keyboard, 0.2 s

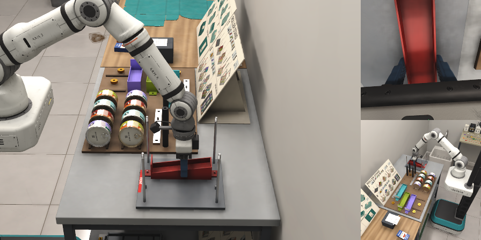R 20 1004 1299, 2 100 0, 1 0 100, 53. Base. Camera 1044, 0 54 84, 100 -1 0

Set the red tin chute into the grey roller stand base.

> z15
